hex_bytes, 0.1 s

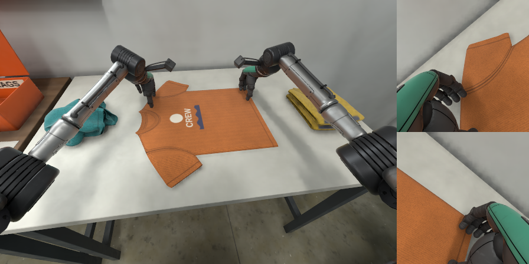R 194 393 573, -1 100 0, -13 0 99, 52, tips 15 14 124, 21 81 125, 4 80 125, -12 81 122, -27 83 109. L -171 392 522, 1 100 0, 14 0 -99, 52, tips 15 -13 124, 21 -81 125, 4 -80 125, -12 -81 122, -27 -83 109. Base. Head -4 36. Camera 423, 1 74 67, 100 -1 0

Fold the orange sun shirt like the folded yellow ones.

7F97F983480080D7F376E80080080080080080080080080080080080080080080080780B82E800800800754800800800800800800800800800800800800800800800800800800800800
